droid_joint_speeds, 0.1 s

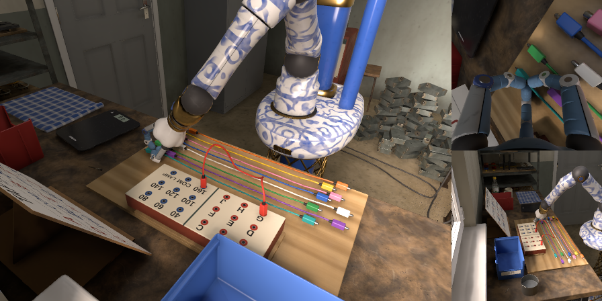R joints -11 41 -33 114 -42 22 -71, 478 -264 24, 6 -60 -80, -8 79 -60, 5, tips 0 -10 131, 10 5 132, -9 4 132. Torso joints 575. Base. Camera 968 264 521, -71 -41 -58, -52 85 3

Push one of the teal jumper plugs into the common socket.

[0.01, -0.18, 0.03, 0.01, 0.01, 0.15, -0.10, 1.00, 0.000, 0.003, -0.011, -0.005, -0.003, -0.012, 0.017, -0.015, -0.011, 0.000, 0.000, 0.000, 0.00]
